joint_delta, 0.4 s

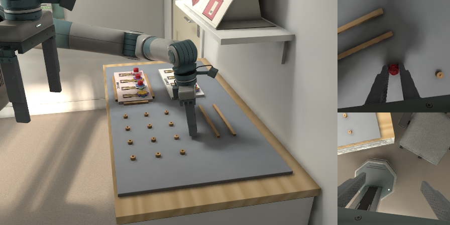R joints 119 46 -83 129 -56 98 -93, 397 -196 311, 0 0 -100, 0 -100 0, 128. L joints 71 34 -68 95 67 -98 59, 676 201 37, 14 1 -99, 8 -100 0, 24. Torso joints 691. Base. Camera 753 -792 616, -14 88 -46, 99 15 -1

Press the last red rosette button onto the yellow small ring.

R500500500500500500501500 L508591538608552459514485 B500500500
